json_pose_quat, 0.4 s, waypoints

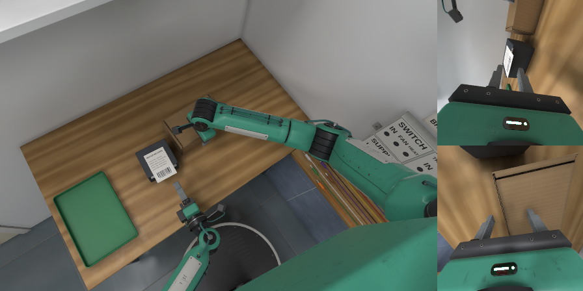R 592 -49 932, 11 3 -99, 98 19 12, 74. L 432 97 939, 98 10 -19, -18 -6 -98, 34. Camera 241 116 1839, 29 -22 -93, -42 -90 8
{"right": {"position": [0.592, -0.049, 0.932], "rotation": [0.033, 0.636, 0.769, 0.048], "gripper": 0.074}, "left": {"position": [0.432, 0.097, 0.939], "rotation": [0.464, -0.584, 0.504, -0.436], "gripper": 0.034}}

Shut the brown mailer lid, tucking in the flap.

{"right": {"rotation": [0.031, 0.636, 0.770, 0.048]}, "left": {"position": [0.425, 0.116, 0.935], "rotation": [0.475, -0.574, 0.513, -0.427]}}
